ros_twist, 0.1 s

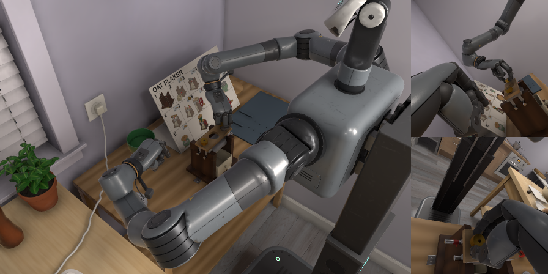R 465 -46 193, 0 -1 -100, -91 41 0, 17, tips 15 30 123, 25 64 124, 6 64 124, -13 41 63. L 460 241 245, 16 -65 -74, -18 72 -67, 0, tips 23 -44 80, 24 -48 124, 6 -44 75, -13 -40 67. Base. Camera -180 725 1090, 50 -52 -69, -72 -69 0

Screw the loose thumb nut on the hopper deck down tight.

right_twist: {linear: {x: -0.002, y: 0.002, z: -0.004}, angular: {x: -0.02, y: 0.00, z: -2.07}}
right_gripper: {position: 0.002}
right_thumb: {thumb_x: 0.000, thumb_y: -0.036, thumb_z: 0.026}
right_index: {index_x: 0.000, index_y: 0.027, index_z: 0.014}
right_middle: {middle_x: 0.000, middle_y: 0.019, middle_z: 0.014}
right_ring: {ring_x: 0.000, ring_y: 0.000, ring_z: -0.015}
left_twist: {linear: {x: 0.000, y: 0.000, z: 0.000}, angular: {x: 0.00, y: 0.00, z: 0.00}}
left_gripper: {position: 0.000}
left_thumb: {thumb_x: 0.000, thumb_y: 0.000, thumb_z: 0.000}
left_index: {index_x: 0.000, index_y: 0.000, index_z: 0.000}
left_middle: {middle_x: 0.000, middle_y: 0.000, middle_z: 0.000}
left_ring: {ring_x: 0.000, ring_y: 0.000, ring_z: 0.000}
cmd_vel: {linear: {x: 0.000, y: 0.000}, angular: {z: 0.00}}
